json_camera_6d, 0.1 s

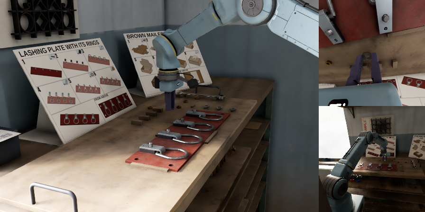R 31 1 1141, 2 96 26, -42 25 -87, 21. Base. Camera 1187, -2 -96 -26
{"arm": {"position": [0.031, 0.001, 1.141], "rotation": [0.906, 0.095, -0.412, -0.422, 0.248, -0.872], "gripper": 0.021}, "base": [0.000, 0.000, 0.000]}

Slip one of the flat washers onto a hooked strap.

{"arm": {"position": [0.017, 0.009, 1.085], "rotation": [0.907, 0.091, -0.412, -0.421, 0.248, -0.872], "gripper": 0.000}, "base": [0.000, 0.000, 0.000]}
